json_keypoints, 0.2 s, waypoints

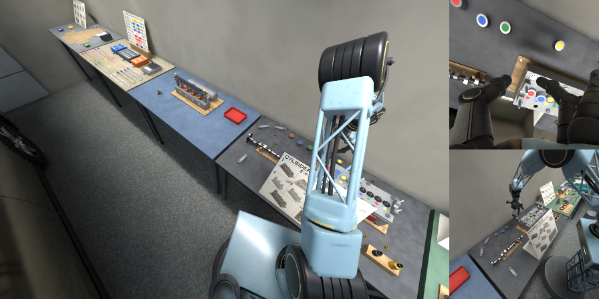R 724 -164 189, 0 0 -100, -4 -100 0, 50, tips 0 -37 176, 30 125 157, 0 36 178, -30 123 159. Base. Camera 8 229 938, 54 20 -82, 35 -94 0
{"arm": {"points": [724.3, -163.6, 308.6, 725.5, -128.7, 188.6, 722.4, -198.3, 188.5], "thumb": [0.0, -37.4, 175.7], "index": [30.3, 124.5, 157.0], "middle": [0.0, 35.6, 178.2], "ring": [-30.3, 122.6, 159.0]}, "base": [0.0, 0.0, 0.000]}

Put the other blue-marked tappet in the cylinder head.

{"arm": {"points": [778.4, -109.5, 291.3, 799.5, -81.2, 171.4, 757.3, -137.3, 171.3], "thumb": [0.0, -36.7, 176.1], "index": [30.3, 125.2, 157.2], "middle": [0.0, 36.4, 178.6], "ring": [-30.3, 125.1, 157.1]}, "base": [0.3, 0.0, 0.000]}
